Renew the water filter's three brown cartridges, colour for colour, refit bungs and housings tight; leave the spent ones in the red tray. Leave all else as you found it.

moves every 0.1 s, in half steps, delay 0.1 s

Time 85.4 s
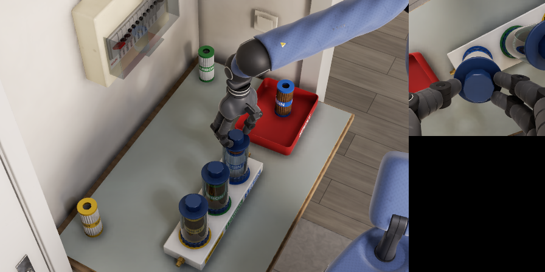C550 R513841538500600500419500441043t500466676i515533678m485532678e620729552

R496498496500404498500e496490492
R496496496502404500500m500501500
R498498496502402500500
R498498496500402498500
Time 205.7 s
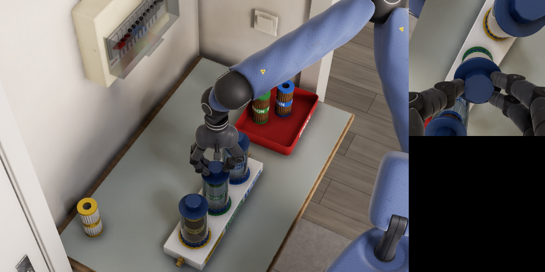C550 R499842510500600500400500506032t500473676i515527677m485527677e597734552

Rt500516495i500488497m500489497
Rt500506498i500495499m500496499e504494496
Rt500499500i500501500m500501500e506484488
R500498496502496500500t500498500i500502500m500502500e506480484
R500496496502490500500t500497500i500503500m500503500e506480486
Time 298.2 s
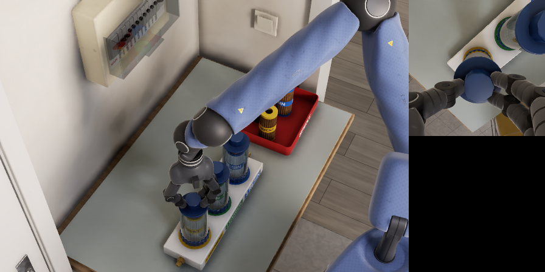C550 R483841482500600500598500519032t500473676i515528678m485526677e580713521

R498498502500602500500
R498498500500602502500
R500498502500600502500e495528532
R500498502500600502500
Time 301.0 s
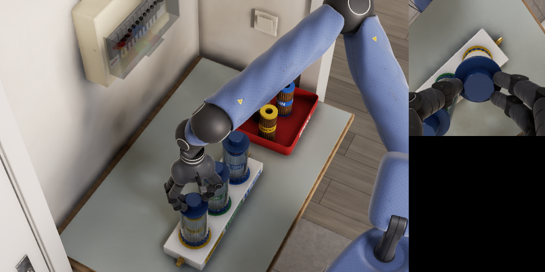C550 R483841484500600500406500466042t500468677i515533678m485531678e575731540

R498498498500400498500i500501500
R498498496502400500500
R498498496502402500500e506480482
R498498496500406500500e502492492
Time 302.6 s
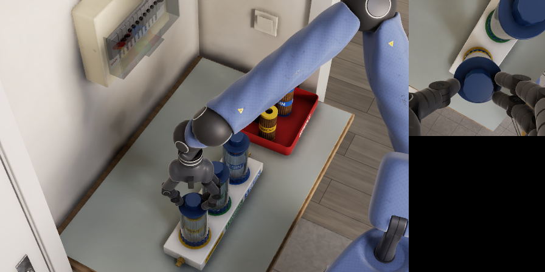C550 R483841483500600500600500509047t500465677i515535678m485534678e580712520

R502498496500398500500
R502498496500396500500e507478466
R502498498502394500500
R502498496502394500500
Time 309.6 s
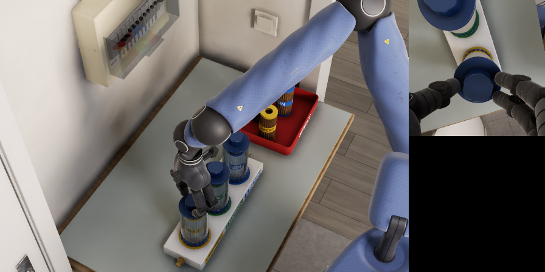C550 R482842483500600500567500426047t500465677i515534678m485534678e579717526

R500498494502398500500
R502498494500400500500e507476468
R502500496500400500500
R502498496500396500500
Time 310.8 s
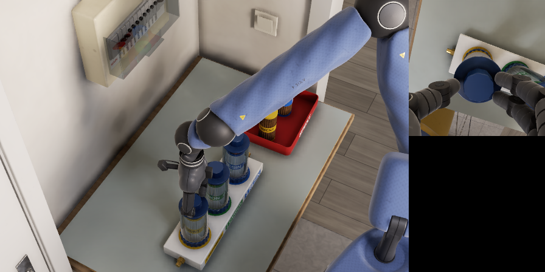C550 R484842482500600500513500599047t500465677i515534678m485534678e583701503

R500498500502396500500
R500498496500426500500
R500498496500466500500
hold
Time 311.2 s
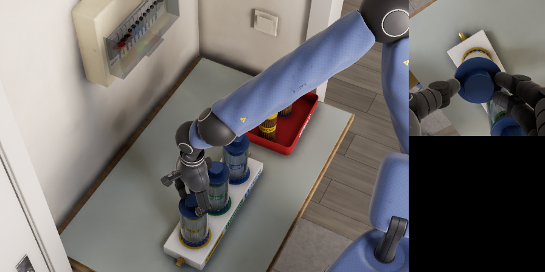C550 R484842482500600500453500588047t500465677i515534678m485534678e583698495

R500498498
Rt500502500i500499500m500497499
Rt500505500i500491500m500494499
Ri500490500
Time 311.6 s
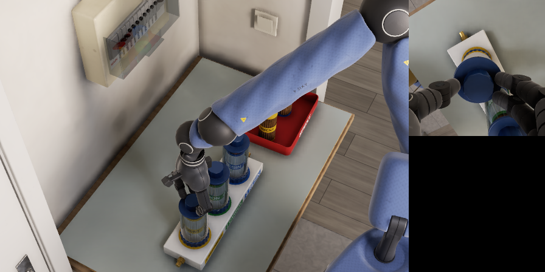C550 R484842483500600500452500588046t500465677i515534678m485533678e583697494

Rt500505500i500496500m500496500
Rt500505500i500501500m500496500
Rt500500501i500502500m500496501
Rt500499500m500500501
Rt500509497i500492498m500494498
Rt500520493i500484496m500486495
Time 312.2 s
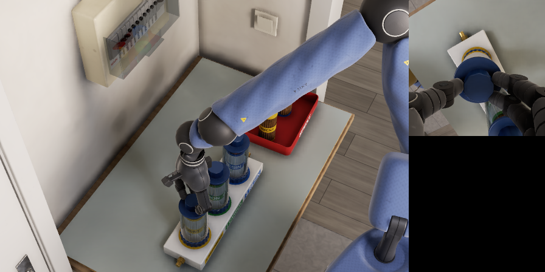C550 R484842483500600500452500588035t500471676i515529678m485527678e584697494

Rt500520493i500484496m500486495
Rt500521492i500484495m500485495
R500498498500530500500t500523491i500482494m500483494e496506510
R498498496500570500500t500526490i500480494m500481494
R498498496500594500500t500527489i500478493m500479493
R498498496498602500500t500528488e493522544
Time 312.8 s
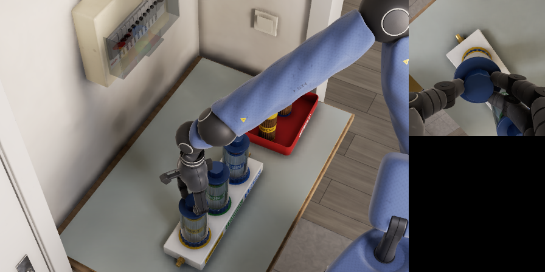C550 R484842482500600500474500596032t500472676i515528678m485526677e583699497

R498498498498604500500
R498498498500602500500
R498498498500602500500e491524542
R498498498500602500500t500527489i500479493m500480493
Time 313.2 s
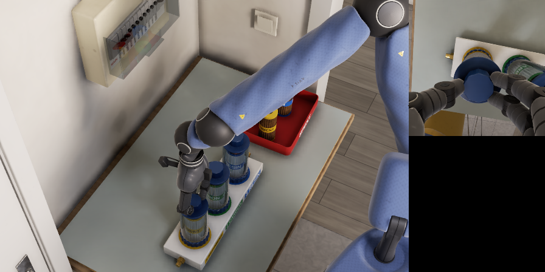C550 R483842482500600500545500589032t500472676i515528677m485526677e582703506

R498498498500602502500e493524540
R498498498500602502500
R500498498500602500500e493526538
R498498500498602500500
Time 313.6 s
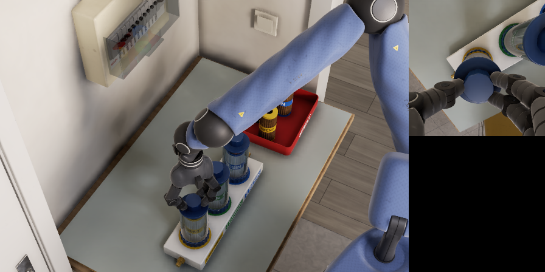C550 R483842482500600500594500535032t500472676i515528677m485526677e581708514

R500498500500604502500e493526538
R500498500500604502500
R500498498500602500500e493526532
R500498500498602500500t500526489i500480493m500481493
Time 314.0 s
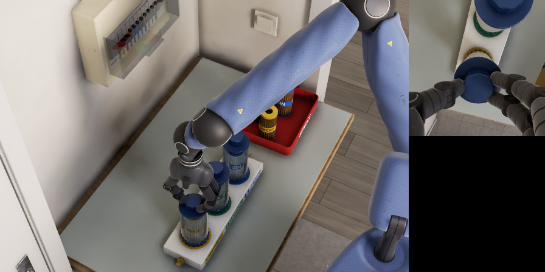C550 R482842483500600500592500462032t500472676i515528677m485526677e579713521

R500498500500602502500e495526532
R502498500500602502500
R502498498500602500500e491526526
R502498498500602500500
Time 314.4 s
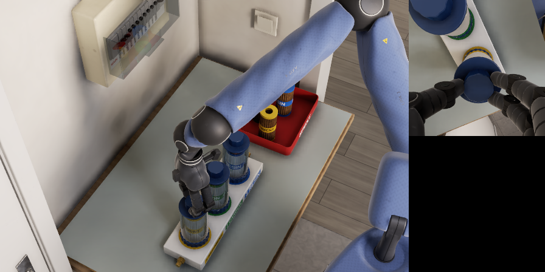C550 R483842483500600500543500410032t500472676i515528677m485526677e578719528

R502498498502602500500t500527488i500479493m500480493
R502498498502602500500e490526524
R502498498500602500500
R502498498500592502500e494522520
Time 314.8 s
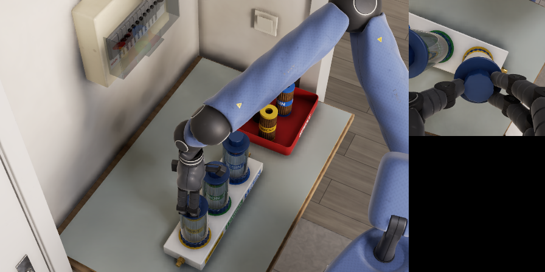C550 R483843484500600500470500405032t500473676i515528677m485526677e576725534

R502498498500576500500
R502498496502560500500
R500498496502546500500t500528489i500478493m500479493
R500498496502536500500
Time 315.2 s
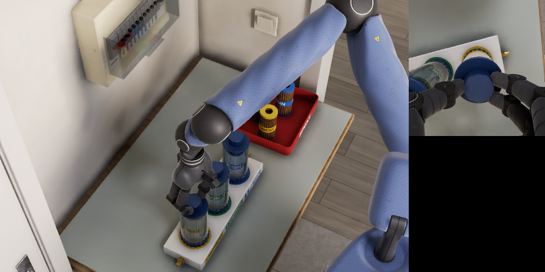C550 R483843484500600500424500435032t500473676i515528677m485527677e576729538

R500498498500530500500e496504502
R498498500500522500500
R498498500
Rt500526489i500481493m500477492
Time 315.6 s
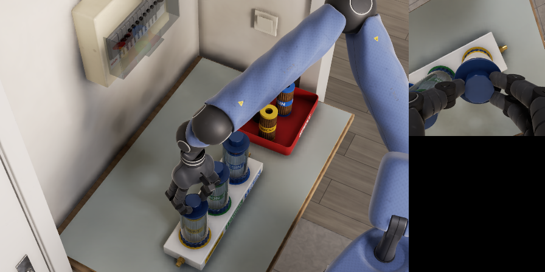C550 R484843483500600500414499450031t500473676i515526677m485528678e575729539

hold
Rt500524490i500482494m500478493
Rt500512496i500491497m500489497
Rt500499500i500500501m500500501
Rt500498500i500502500m500501500
Rt500498500i500503500m500502500
Rt500497499i500503499m500503499
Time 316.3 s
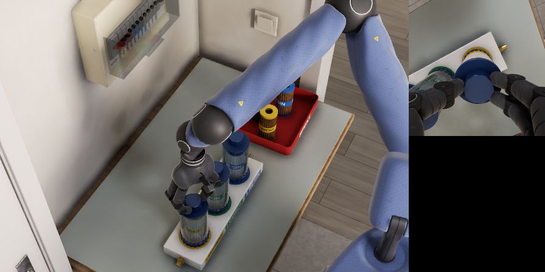C550 R484842483499600500413499451035t500471676i515528678m485530679e575729539

Rt500491500i500508500m500509500
R498486498t500483501i500518500m500515500
R500468496i500519500
R500448494i500510500
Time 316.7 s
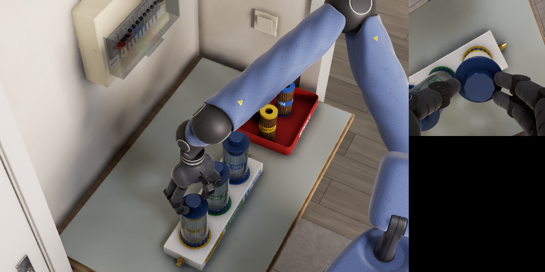C550 R483842484500600500412500453052t500462676i515536678m485538678e576729538

R500434494i500502500
R500418496e525460469
R500408498e529454463
R500412496e533446451
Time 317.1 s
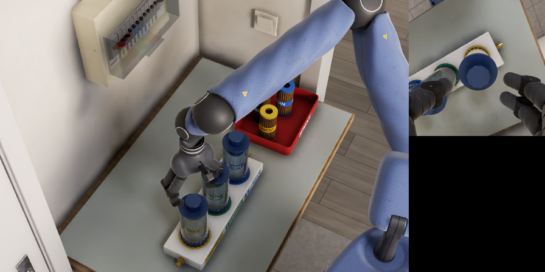C550 R483829484499600500412499453070t500453677i515546678m485545678e580723534

R498424496e533442443
R498454496e521460460
R498490498
R500510500500500498500
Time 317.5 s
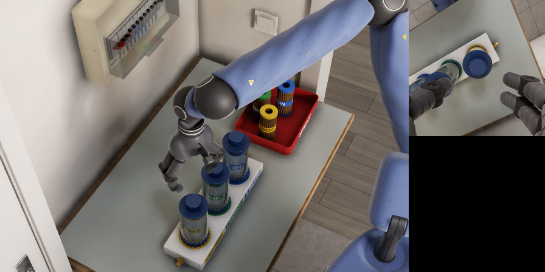C550 R483813483499600500412500453070t500453677i515546678m485545678e587712524

R500508500
hold
hold
hold
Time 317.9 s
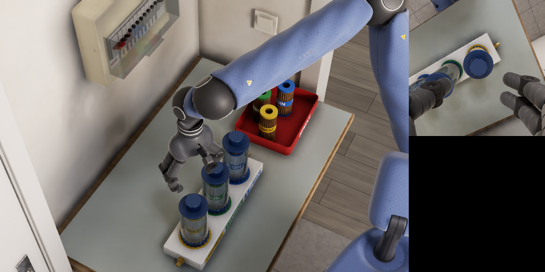C550 R483815484500600500412500453070t500453677i515546678m485545678e586713525

hold
hold
hold
hold
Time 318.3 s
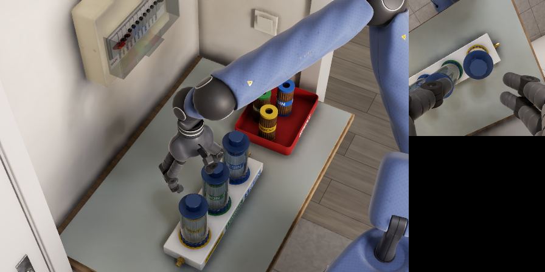C550 R484815484500600500412500453070t500453677i515546678m485545678e586713525

hold
hold
hold
hold
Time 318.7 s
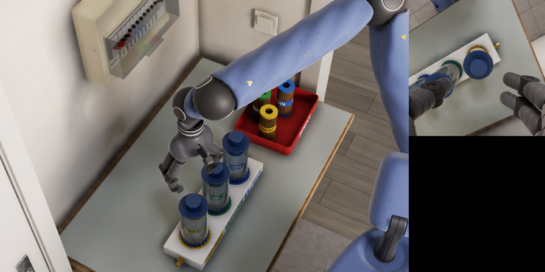C550 R484815484500600500412500453070t500453677i515546678m485545678e586713525

done
